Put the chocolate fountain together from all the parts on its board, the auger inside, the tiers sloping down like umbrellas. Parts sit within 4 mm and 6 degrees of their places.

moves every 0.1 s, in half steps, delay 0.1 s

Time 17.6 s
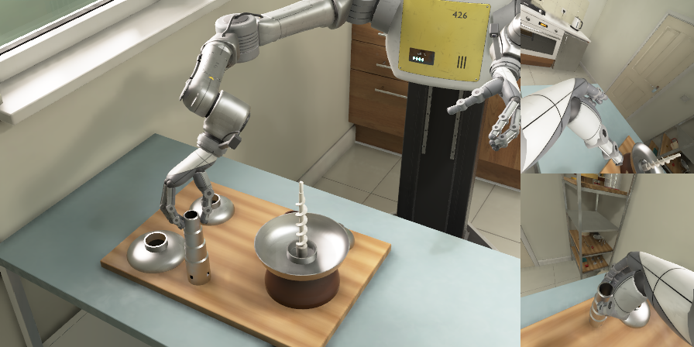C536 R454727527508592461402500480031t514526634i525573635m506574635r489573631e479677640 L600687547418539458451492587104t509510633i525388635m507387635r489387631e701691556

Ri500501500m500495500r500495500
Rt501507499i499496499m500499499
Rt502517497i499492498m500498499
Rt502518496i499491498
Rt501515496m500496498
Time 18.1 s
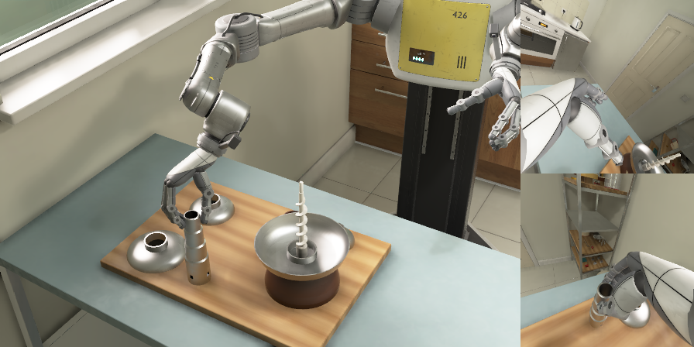C536 R454727527508592461402500480028t515527634i525571636m506572635r489566631e479677640 L600687547418539458451492587104t509510633i525388635m507387635r489387631e701691556

Rt501516496i499489497m500494498r500499500
Rt501515496i499488497
R501492502t501516496
R502470501t501517496
R505444503t501518495i498488496
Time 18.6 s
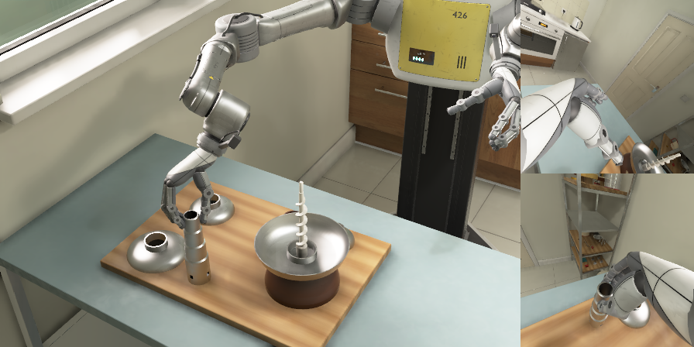C536 R454725526508592461402500480027t515528634i525571636m506571635r489565631e479676640 L600687547418539458451492587104t509510633i525388635m507387635r489387631e701691556

R518418503t502521494i498487496m500494498
R531400499t502522494i498486496
R541396498t502522494
R547400497t502521494
R551404497t502521494
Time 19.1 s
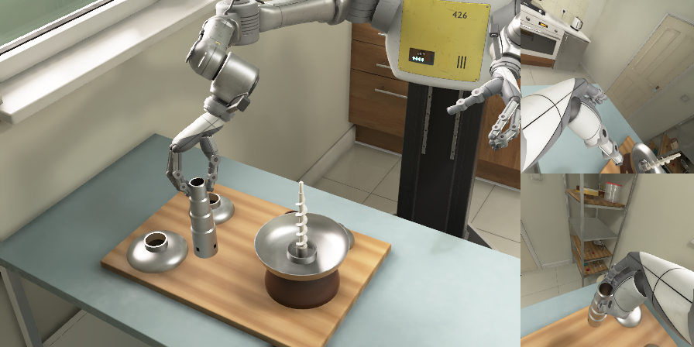C536 R462701526507592461402499480027t515528634i525571636m506571635r489565631e481663639 L600687547418539458451492587104t509510633i525388635m507387635r489387631e701691556

R555406496t502521494
R558406498t502521494
R560408497502500499500t501521494
R563412496t501521494
R567414495t501521494
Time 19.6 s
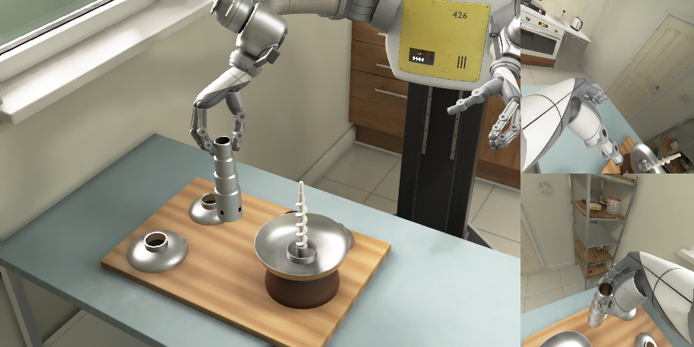C536 R478676524508592462402500480027t515528634i525571636m506571635r489565631e487650634 L600687547418539458451492587104t509510633i525388635m507387635r489387631e701691556

R570418496t501521494
R574420495t501521494
R578426496t501521494e549468467
R580438495t501521494
R577462494t501521494
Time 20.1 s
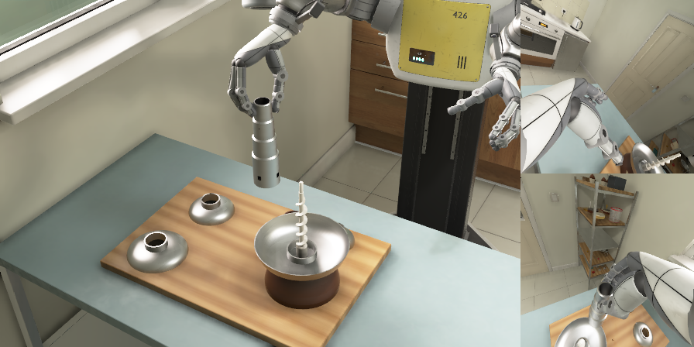C536 R496658522508592462402500480027t515528634i525571636m506571635r489565631e496641628 L600687547418539458451492587104t509510633i525388635m507387635r489387631e701691556

R570482496t501521494
R551502497t501521494
R532514501t501521494
R515512502t501521494
Rt501521494
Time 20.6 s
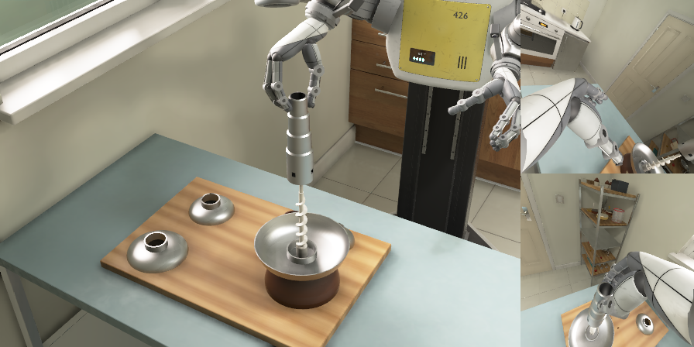C536 R510657521508592462402500480027t515528634i525571636m506571635r489565631e503638624 L600687547418539458451492587104t509510633i525388635m507387635r489387631e701691556

Rt501521494
Rt501521494
Rt501521494
Rt501521494i498485495
R500496506t501521494
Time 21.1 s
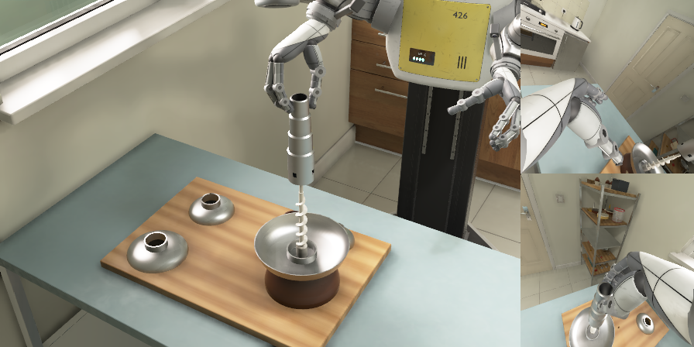C536 R510657520508592462402500480027t515528634i525571636m506571635r489565631e504638623 L600687547418539458451492587104t509510633i525388635m507387635r489387631e701691556

R498496507t501521494
Rt501521494
Rt501521494
Rt501521494
Rt501521494
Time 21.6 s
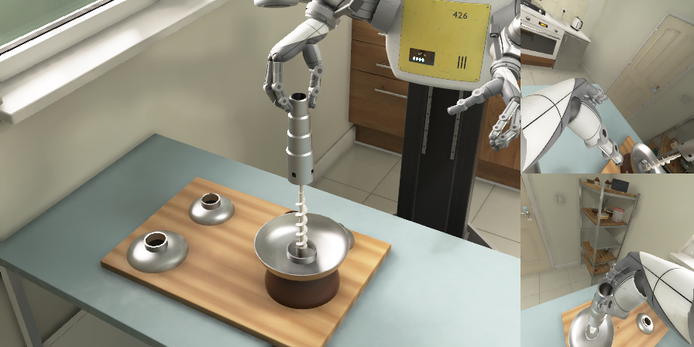C536 R510657521508592462402500480026t515528634i525571636m506571635r489565631e503638624 L600687547418539458451492587104t509510633i525388635m507387635r489387631e701691556

R501504504t501521494
R504518505501500502500t501521494
R504530505t501521494
R501540504t501521494
R499550504t501521494
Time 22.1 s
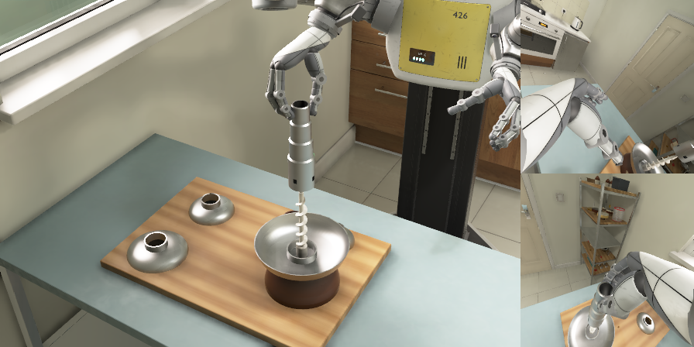C536 R511662521507592462402499480026t515528634i525571636m506571635r489565631e502640624 L600687547418539458451492587104t509510633i525388635m507387635r489387631e701691556

R499558504t501521494
R499564504t501521494
R499564504t501521494
R499564504t501521494
R501564504t501521494
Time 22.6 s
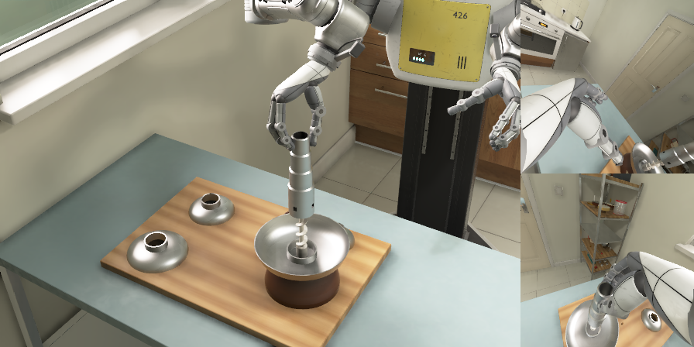C536 R511679521507592462402499480026t515528634i525571636m506571635r489565631e497648624 L600687547418539458451492587104t509510633i525388635m507387635r489387631e701691556

R501562502t501521494
R501564504t501521494
R499560504t501521494
R501554504t501521494
R499546504t501521494e498536492
